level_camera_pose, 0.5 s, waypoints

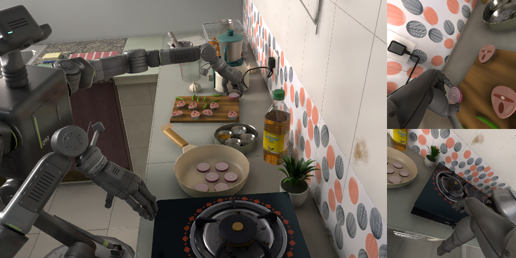R -198 646 670, 0 100 0, 98 0 -20, 96, tips 15 -12 123, 21 106 124, 4 106 125, -13 107 122, -28 104 102. L 126 784 1482, 8 98 19, -91 0 41, 26, tips 15 -17 125, 15 -74 125, 7 -44 70, -10 -40 63, -22 -39 56. Base. Camera 1631, -4 54 84, 100 7 0
R451662418500600500598500480096t500500500i500500500m500500500r500500500l500500500 L532696620508598519409500541026t500500500i500500500m500500500r500500500l500500500 B500500500

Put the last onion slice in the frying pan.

R451662417 L532693620508598519409500541012t500496500i500503500
